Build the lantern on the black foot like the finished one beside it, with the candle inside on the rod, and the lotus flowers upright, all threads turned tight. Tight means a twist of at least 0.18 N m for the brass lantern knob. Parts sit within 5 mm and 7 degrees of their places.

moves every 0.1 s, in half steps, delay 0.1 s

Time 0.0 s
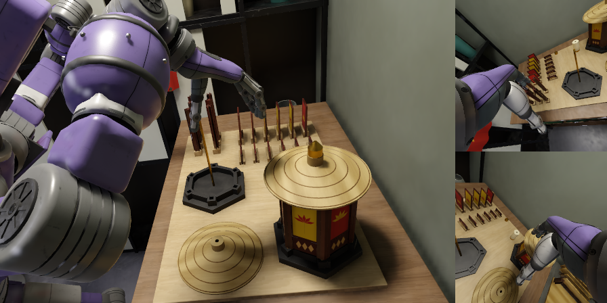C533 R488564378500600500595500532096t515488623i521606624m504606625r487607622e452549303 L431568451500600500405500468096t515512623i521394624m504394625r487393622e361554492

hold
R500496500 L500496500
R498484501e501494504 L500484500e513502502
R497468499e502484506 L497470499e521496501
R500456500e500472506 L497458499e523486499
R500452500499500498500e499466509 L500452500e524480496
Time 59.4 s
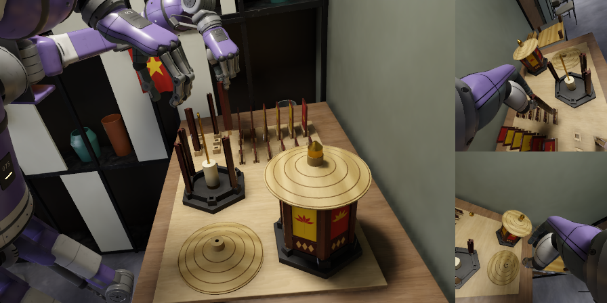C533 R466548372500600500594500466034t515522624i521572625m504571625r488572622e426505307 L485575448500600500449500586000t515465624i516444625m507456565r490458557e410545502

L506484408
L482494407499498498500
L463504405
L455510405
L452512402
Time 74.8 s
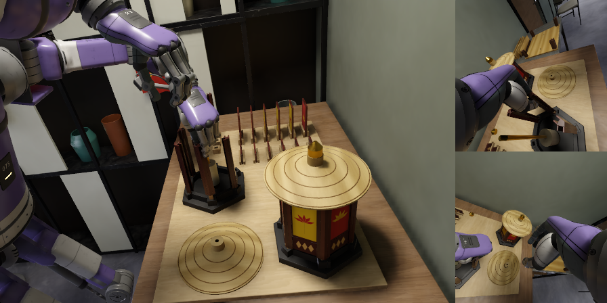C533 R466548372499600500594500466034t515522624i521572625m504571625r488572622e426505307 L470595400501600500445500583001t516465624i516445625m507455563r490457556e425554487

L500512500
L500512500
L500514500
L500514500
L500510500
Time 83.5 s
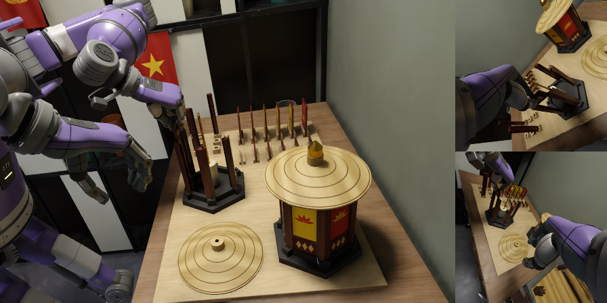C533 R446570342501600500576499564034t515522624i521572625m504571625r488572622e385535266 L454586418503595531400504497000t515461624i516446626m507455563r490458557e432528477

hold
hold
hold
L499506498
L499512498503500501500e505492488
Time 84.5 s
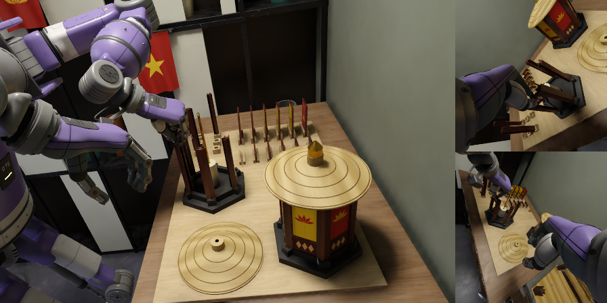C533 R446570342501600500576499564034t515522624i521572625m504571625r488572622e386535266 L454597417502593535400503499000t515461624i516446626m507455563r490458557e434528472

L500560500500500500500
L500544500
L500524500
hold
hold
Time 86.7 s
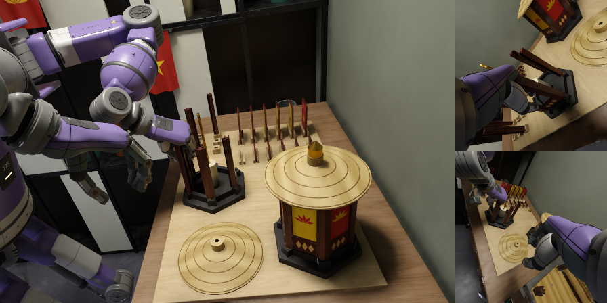C533 R446570342501600500576499564034t515522624i521572625m504571625r488572622e386535266 L454608417502593535400503498008t515469625i515437626m507457573r490460566e436538470

L500462500e497470503
L500438500e492458509
L500418500e488450508
L500406500e483438514
L507410508501500502500e475426514
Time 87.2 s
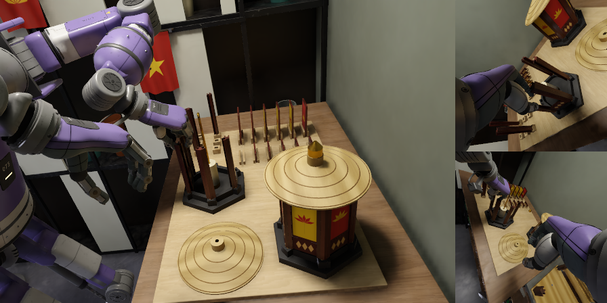C533 R446570342501600500576499564034t515522624i521572625m504571625r488572622e386535266 L454596417503594535400503499008t515469625i515437626m507457574r490460566e435530472

L519422521e469434527
L537448543e462468544
L556476564e458496560
L570502578501500502500e461520561
L577508582e463530560
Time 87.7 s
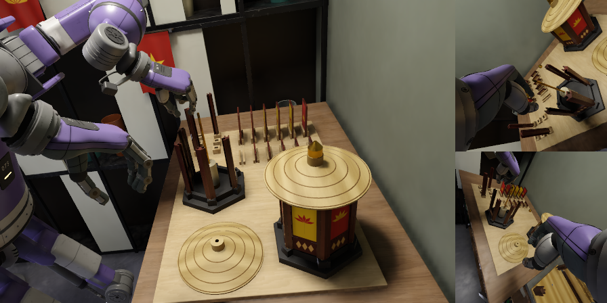C533 R446570342501600500576500564034t515522624i521572625m504571625r488572622e385535266 L461580425501593536400502498008t515469625i515437626m507457574r490460566e426518481

L580520579503500501500
L580532566
L586544550
L591558536
L593564527500502500500e528530476
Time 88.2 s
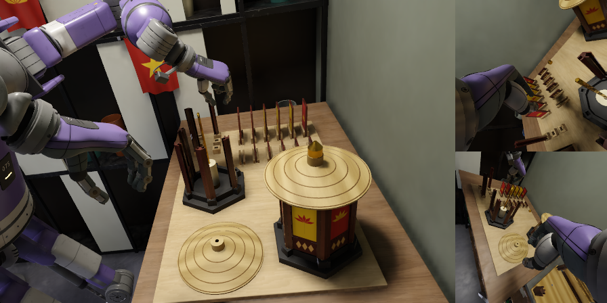C533 R446570342501600500576499564034t515522624i521572625m504571625r488572622e385535266 L484587445500593537400501498008t515469625i515437626m507457574r490460566e422528490

L593568522e535530466
L588572520e534536464
L577578517e534544462
L556584511502502499500e527546466
L531596505e522552470
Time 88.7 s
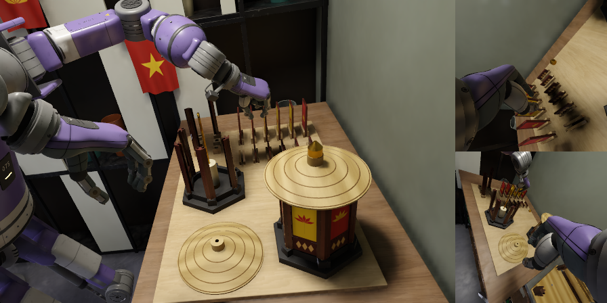C533 R446570342501600500576499564034t515522624i521572625m504571625r488572622e385535266 L505604450500593537400500499008t515469625i515437626m507457574r490460566e429535483

L513594500e515550476
L503578497
L501554496
L499530498
L499512498
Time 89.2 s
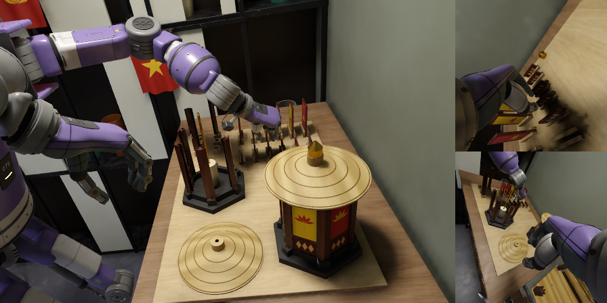C533 R446570342501600500576499564034t515522624i521572625m504571625r488572622e386535266 L510624451500593538400500500008t515469625i515437626m507457574r490460566e433546477

hold
hold
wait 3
L502510499t500494500i501507500
L501522497
L499524498t500494500i501508500
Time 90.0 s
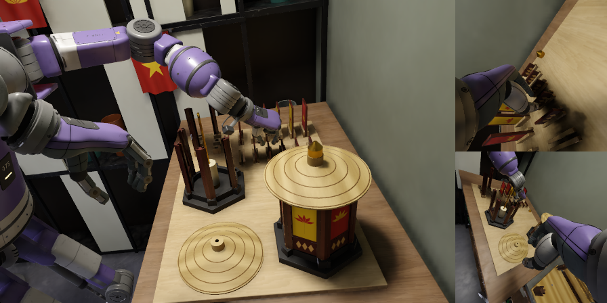C533 R446570342501600500576499564034t515522624i521572625m504571625r488572622e385535266 L510626451500593537400500500006t515469625i515438626m507457574r490460566e433548476

L500516500t500494499i501508499
L500508500t500495500
Lt500499499i500503499
Lt501495498i501507498m500500499r500500499
Lt501492497i501510497m500500497r500500497
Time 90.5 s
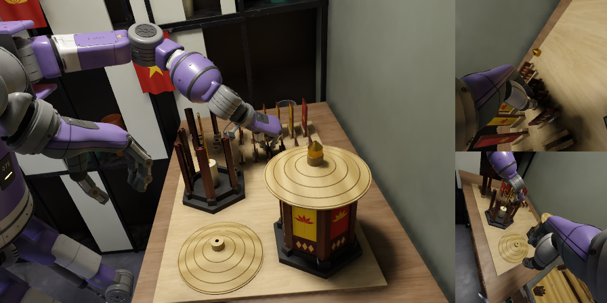C533 R446570342501600500576499564034t515522624i521572625m504571625r488572622e385535266 L510630450500593537400500500000t515463625i516446626m507457574r490460566e433550475

L500494500t501491497
L500486500m500500497r500500497
L500464500500504500500m500500497r500500497
L498444501498512501500m500500497e489462525
L496424499498522501500m500500497r500500497e482450535
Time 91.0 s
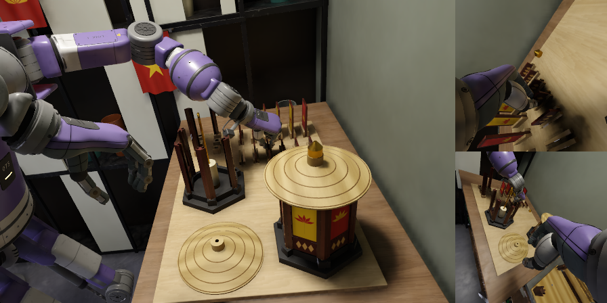C533 R446570342501600500576499564034t515522624i521572625m504571625r488572622e385535266 L510626450501593537400500501000t515462624i516447626m507457570r490460562e433548476

L492412494497530499500e477446539
L483412480497534499500m500500497r500499497
L474416466496536501500
L463426451496538501500
L455432439496538501500m500499498r500499499
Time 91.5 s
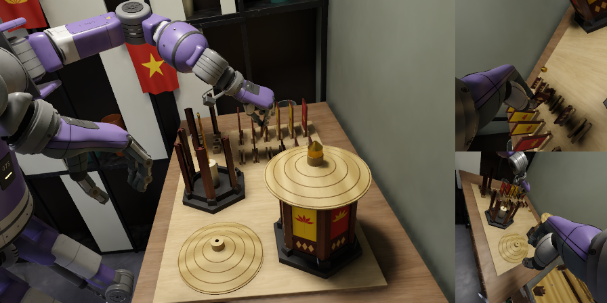C533 R446570342501600500576499564034t515522624i521572625m504571625r488572622e385535266 L507605446510593534404501527000t515462624i516447626m507457566r490459558e426535486

L451438432498538501500
L449438428496538501500e486466509
L448448431496536501500e487466506
L447456427496538501500
L446464423496538501500
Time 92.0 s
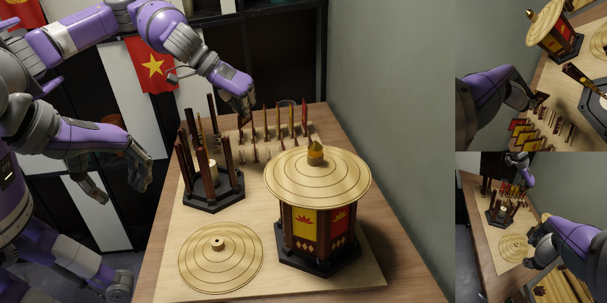C533 R446570342501600500576499564034t515522624i521572625m504571625r488572622e386535266 L494589429521594526419502558000t515462624i516447626m507456564r490458557e421527490

L443474420497536503500
L446480423497534503500
L450486430496532501500e510486484
L462496447498524501500
L474504464499516503500
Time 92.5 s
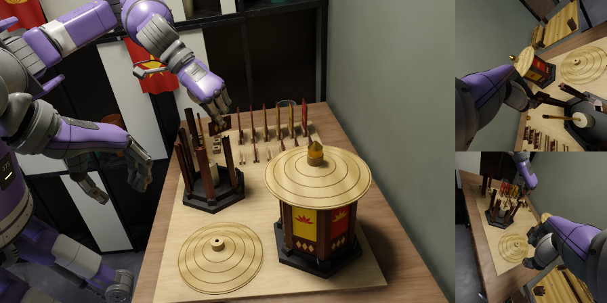C533 R446570342501600500576499564034t515522624i521572625m504571625r488572622e386535266 L480582409527595516441503581000t515462624i516447626m507456564r490458557e422523488

L489508485499508503500
L496506495
L500504500
hold
hold
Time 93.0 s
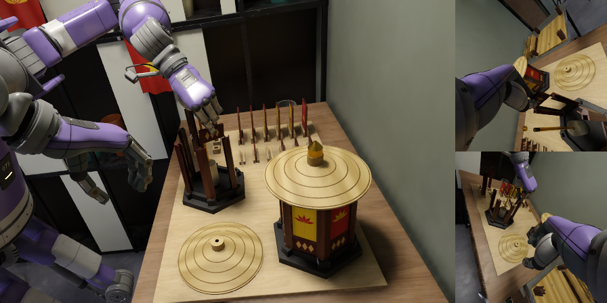C533 R446570342501600500576499564034t515522624i521572625m504571625r488572622e386535266 L476583404527595513448503585000t515462624i516447626m507456564r490458557e424523487

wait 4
L499504498
L499506498499500498500
L499506498
L500506500
L503508501
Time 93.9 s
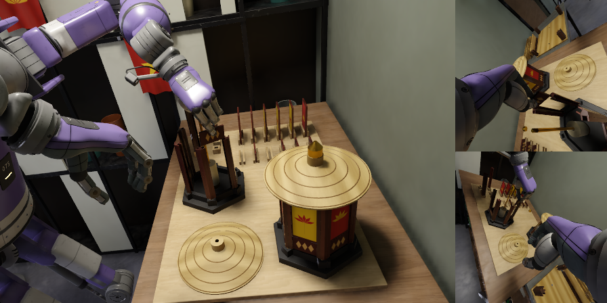C533 R446570342501600500576499564034t515522624i521572625m504571625r488572622e385535266 L476584404528595513448504585000t515462624i516447626m507456564r490458557e424524487

L503510503
L503510501
L500508500
L500506500
L500502500
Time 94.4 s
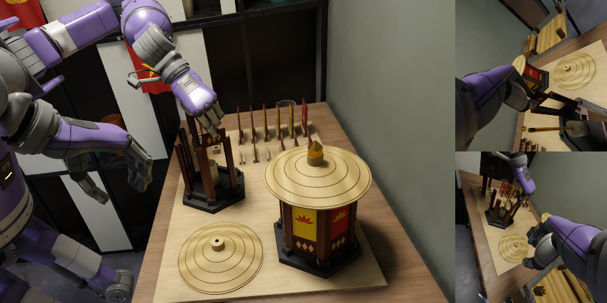C533 R446570342501600500576499564034t515522624i521572625m504571625r488572622e385535266 L477586404528595513448504585000t515462624i516447626m507456564r490458557e424525487

hold
hold
Lt502492498r500499500
hold
hold
L498506501499500496500
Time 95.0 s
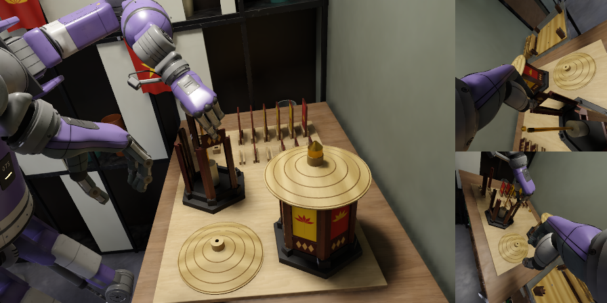C533 R446570342501600500576499564034t515522624i521572625m504571625r488572622e385535266 L477586404528595513448504585000t515463624i516447626m507456564r490457557e424525487

L496516499498500494500
L494536500498502492500
L496554501497502490500
L496570501
L498574501e508544498
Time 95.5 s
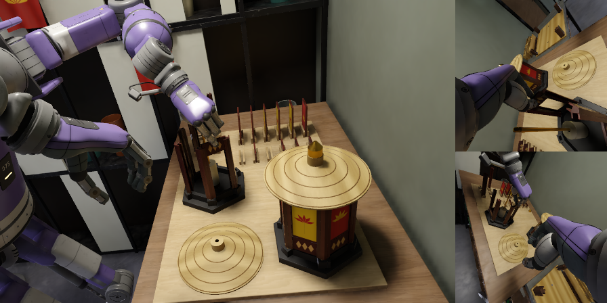C533 R446570342501600500576499564034t515522624i521572625m504571625r488572622e385535266 L476593404533594511449508585000t515463624i516447626m507456564r490457557e424531488

L500554500
L499532498
L500512500
hold
hold
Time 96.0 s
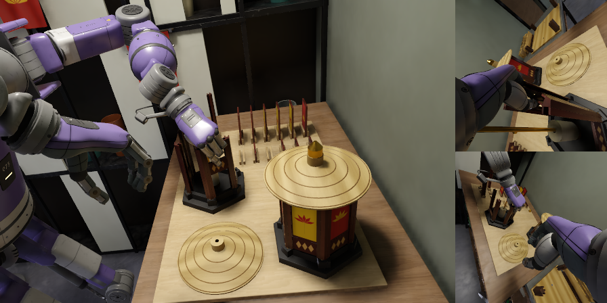C533 R446570342501600500576499564034t515522624i521572625m504571625r488572622e386535266 L476605404534593510449509586000t515463624i516447626m507456564r490457557e425539488

hold
hold
L500500500e496524506
Le490548509
Le488560508
Le487558506
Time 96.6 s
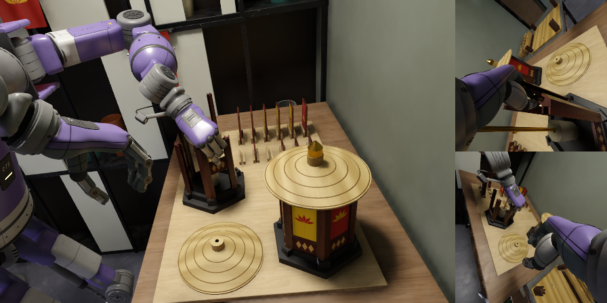C533 R446570342501600500576499564034t515522624i521572625m504571625r488572622e386535266 L476605404534594511449509585000t515463624i516447626m507456564r490457557e424543489

Le487560504
Le485560501
Le485560499
Le486558494
Le487554492
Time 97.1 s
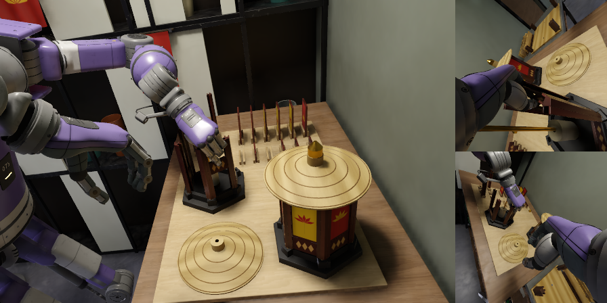C533 R446570342501600500576499564034t515522624i521572625m504571625r488572622e385535266 L476605404534593510449509586000t515463624i516447626m507456564r490457557e421559490

hold
hold
hold
hold
Lt501495498i501505498
Lt500499500i500501500
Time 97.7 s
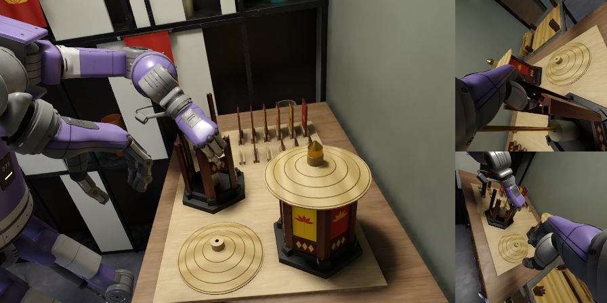C533 R446570342501600500576499564034t515522624i521572625m504571625r488572622e386535266 L476605404534593511449509586000t515463624i516447626m507456564r490457557e419565489

Lt500501500i500499500
Lt500502500i500499500
Lt500502500i500498500
Lt500503500
Lt500507500i499491500m500500502r500501503
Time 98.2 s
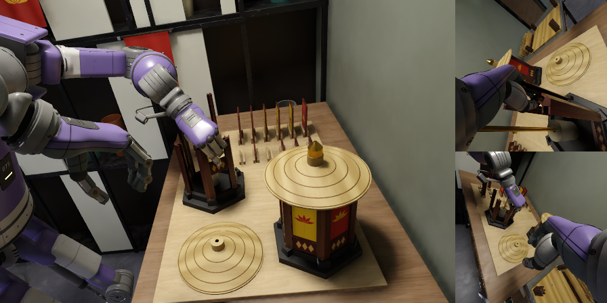C533 R446570342501600500576499564034t515522624i521572625m504571625r488572622e386535266 L476605404534593510449509586000t515465625i516445626m507456564r490457557e419565489

Lt500511500i498487500m500500504r500501505
Lt500512500i499486499m500501504r500501505
Lt500507500m500503505r500501505
Lt500502500m500502504r500501504
Lm500501504r500501503
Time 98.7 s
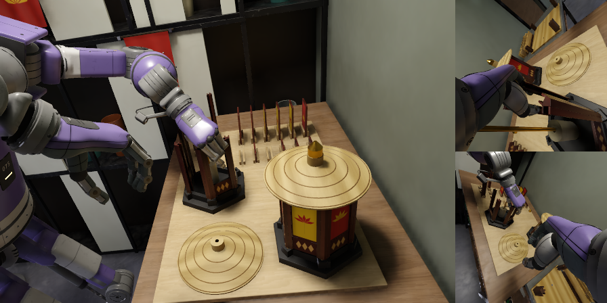C533 R446570342501600500576499564034t515522624i521572625m504571625r488572622e386535266 L476605404534593510449509586018t515477625i515431625m507457569r490458562e419565489

Lm499498504r500501502
hold
L500496500m500499501
L500488500m500500501
L500472500
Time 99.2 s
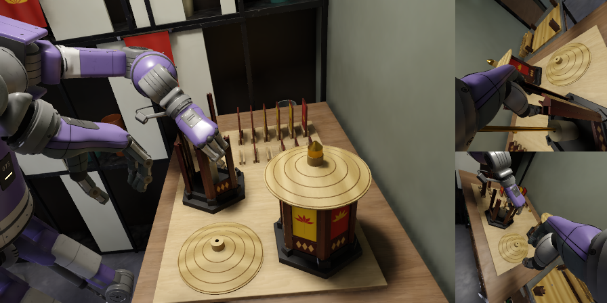C533 R446570342501600500576499564034t515522624i521572625m504571625r488572622e386535266 L476605404534593510449509586019t515477625i515429625m506457574r490460566e419565489

L500448500
L500428500
L500412500499500503500
L501404502498500507500
L499406509497500509500
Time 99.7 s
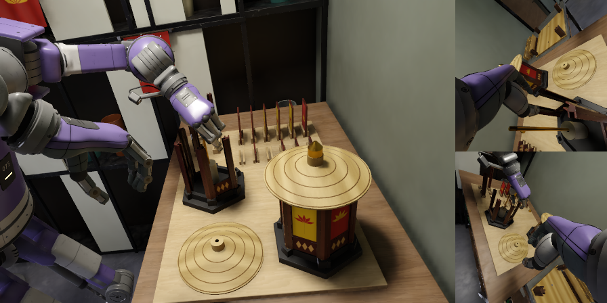C533 R446570342501600500576499564034t515522624i521572625m504571625r488572622e386535266 L476587404533594510449509585019t515477625i515429625m506457574r490460566e422556489

L493416523497500511500
L483444545496502514500
L476466569496502514500
L468490588495502512500
L464504596495502512500
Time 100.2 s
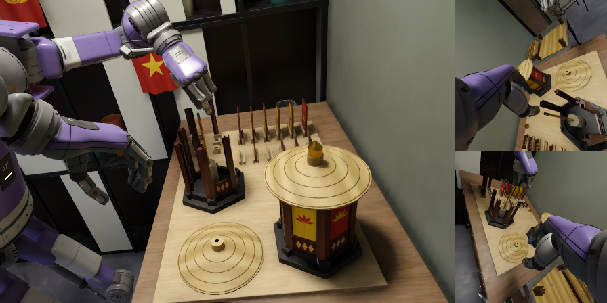C533 R446570342501600500576499564034t515522624i521572625m504571625r488572622e385535266 L472572415523597507449506586019t515477625i515429625m506457574r490460566e415549498

L461514601496500514500
L462520598498500513500
L464530598498502513500
L464540591496502514500
L466546591496500514500
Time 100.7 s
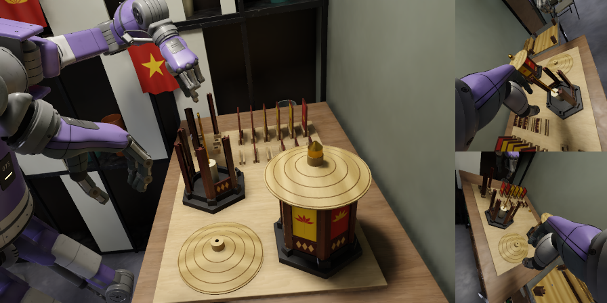C533 R446570342501600500576499564034t515522624i521572625m504571625r488572622e385535266 L462576438513599504450504586019t515477625i515429625m506457574r490460566e396548509

L466550589498500513500
L468550584498502513500
L473548572497502511500
L481540552
L489530531499500504500
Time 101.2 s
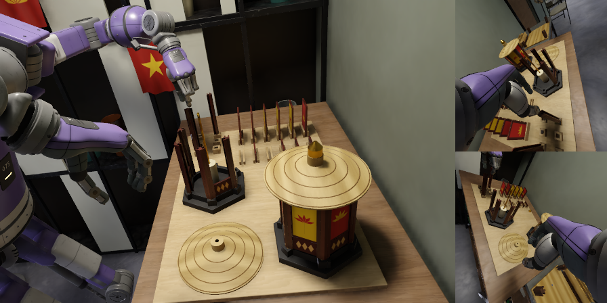C533 R446570342501600500576499564034t515522624i521572625m504571625r488572622e385535266 L454588460502600500450501587019t515477625i515429625m506457574r490460566e377544515

L496520514
L499510503
hold
hold
hold
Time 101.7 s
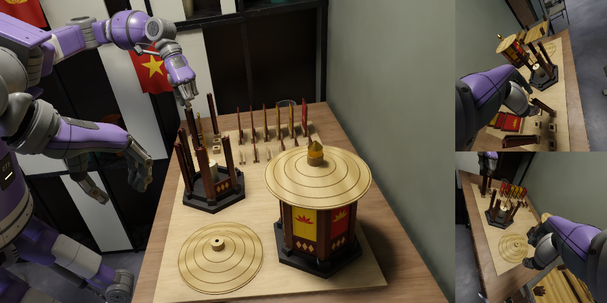C533 R446570342501600500576499564034t515522624i521572625m504571625r488572622e386535266 L452593464500600500450500587019t515477625i515429625m506457574r490460566e375543515

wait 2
L502522499t500495500i500504500
L502540499t500494500
L502532499t500494500i500504500
L500514500t500495500i500504500
Lt500495500i500504500
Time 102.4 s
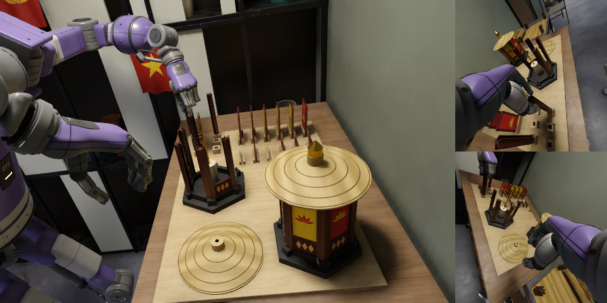C533 R446570342501600500576499564034t515522624i521572625m504571625r488572622e386535266 L452599464500600500450500587012t515472625i515432625m506457574r490460566e376544515

Lt500495500i500504500
Lt500495500i500505500
Lt500495500i500505500
Lt500495500i500505500
Lt500495500i500505500
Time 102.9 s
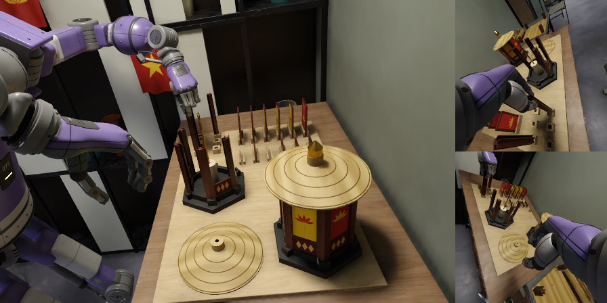C533 R446570342501600500576499564034t515522624i521572625m504571625r488572622e386535266 L452599464500600500450500587002t515465625i516439625m506457574r490460566e376544515

Lt501496499i501504499
L500498500t501490496i502510496m500500497r500500498
L500494500t502484493i503516493r500500497
L502484499t502483493m500500497
L501468497500502500500t502482493i503516494m500500497r500500497
